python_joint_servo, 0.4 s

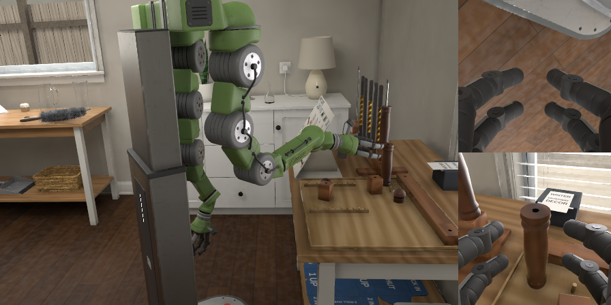R joints -21 -14 36 76 116 45 -48, 660 -113 922, 95 -17 -26, -18 -98 1, 54, tips 19 -35 147, 18 35 146, -18 35 147, -18 -35 147. L joints 48 -15 1 55 144 68 144, 75 288 459, -36 -2 -93, -88 -33 34, 20, tips 18 18 146, 18 -18 146, -18 -18 146, -18 18 146. Torso joints 694. Base. Camera -398 -1186 1402, 39 87 -31, 90 -42 -5
right.servo_j([-0.359, -0.244, 0.637, 1.335, 2.025, 0.789, -0.840])
right.gripper.move(0.054)
right.move_thumb(0.019, -0.035, 0.147)
right.move_index(0.018, 0.035, 0.146)
right.move_middle(-0.018, 0.035, 0.147)
right.move_ring(-0.018, -0.035, 0.147)
left.servo_j([0.846, -0.261, 0.018, 0.969, 2.512, 1.182, 2.511])
left.gripper.move(0.020)
left.move_thumb(0.018, 0.018, 0.146)
left.move_index(0.018, -0.018, 0.146)
left.move_middle(-0.018, -0.018, 0.146)
left.move_ring(-0.018, 0.018, 0.146)
torso.move(0.694)
base.move(0.000, 0.000, 0.000)

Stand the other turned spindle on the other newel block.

right.servo_j([-0.320, -0.151, 0.597, 1.244, 2.041, 0.726, -0.813])
left.move_middle(-0.018, -0.019, 0.147)
left.move_ring(-0.018, 0.019, 0.147)
